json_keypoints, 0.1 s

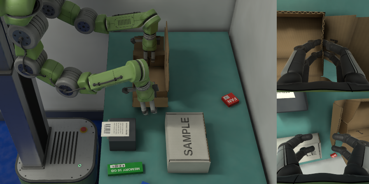R 529 -255 134, 24 19 -95, 1 98 20, 47, tips 18 -32 132, 18 31 130, -18 31 130, -18 -31 130. L 533 110 51, 0 3 -100, 2 100 3, 0, tips 18 3 144, 18 -11 146, -18 -6 145, -18 7 145. Base. Camera 465 -1310 1355, 1 68 -74, 100 -1 0
{"right": {"points": [501.1, -277.8, 248.7, 528.9, -288.2, 127.8, 529.9, -222.8, 140.8], "thumb": [18.4, -32.1, 131.9], "index": [18.4, 30.6, 129.8], "middle": [-18.4, 30.7, 130.3], "ring": [-18.4, -30.7, 130.2]}, "left": {"points": [532.8, 106.8, 170.7, 533.2, 120.2, 51.0, 532.7, 100.2, 50.4], "thumb": [18.2, 2.7, 144.2], "index": [18.4, -11.0, 146.0], "middle": [-18.4, -6.0, 144.8], "ring": [-18.4, 7.4, 144.8]}, "base": [0.0, 0.0, 0.000]}

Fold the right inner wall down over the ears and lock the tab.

{"right": {"points": [500.7, -295.3, 215.5, 529.1, -294.3, 94.0, 530.0, -228.8, 114.0], "thumb": [18.4, -32.1, 130.6], "index": [18.4, 32.2, 130.0], "middle": [-18.4, 32.4, 130.4], "ring": [-18.4, -32.1, 130.3]}, "left": {"points": [533.1, 106.9, 168.9, 533.2, 120.5, 49.3, 532.8, 100.5, 48.7], "thumb": [18.1, -10.9, 136.0], "index": [18.4, 2.7, 140.4], "middle": [-18.4, 10.5, 136.3], "ring": [-18.4, -9.6, 136.1]}, "base": [-0.2, -0.2, 0.000]}
